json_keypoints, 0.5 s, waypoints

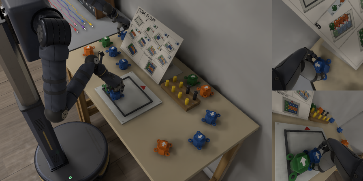R 309 -187 61, -2 0 -100, 75 -66 -2, 33, tips 15 13 124, 15 79 125, 6 45 64, -10 42 57, -22 41 52. L 618 273 47, 0 0 -100, -98 22 0, 34, tips 15 -12 124, 15 -80 125, 6 -43 75, -10 -40 66, -22 -39 59. Camera -74 -1062 1089, 34 58 -74, 86 -51 0
{"right": {"points": [311.0, -187.4, 181.4, 288.7, -169.6, 61.9, 328.7, -204.7, 61.0], "thumb": [15.0, 13.5, 124.4], "index": [14.9, 78.8, 125.0], "middle": [6.2, 44.5, 63.7], "ring": [-10.3, 41.7, 57.1], "little": [-21.8, 41.2, 51.5]}, "left": {"points": [618.2, 273.7, 166.6, 591.8, 279.4, 46.6, 644.7, 267.4, 46.6], "thumb": [15.3, -12.3, 124.4], "index": [15.3, -79.7, 125.3], "middle": [6.0, -43.3, 74.5], "ring": [-10.1, -40.1, 66.2], "little": [-21.6, -39.2, 59.4]}}

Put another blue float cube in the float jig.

{"right": {"points": [311.0, -187.5, 179.4, 294.3, -174.6, 59.8, 323.0, -199.7, 59.2], "thumb": [15.2, 21.7, 123.6], "index": [15.5, 71.2, 124.2], "middle": [6.3, 44.6, 63.7], "ring": [-10.5, 41.9, 57.0], "little": [-21.2, 40.4, 52.0]}, "left": {"points": [618.6, 273.7, 166.0, 599.9, 277.5, 46.0, 637.2, 269.6, 46.0], "thumb": [15.2, -21.3, 123.5], "index": [15.3, -71.0, 124.4], "middle": [6.0, -43.6, 70.1], "ring": [-9.8, -40.1, 61.8], "little": [-20.6, -39.2, 56.4]}}
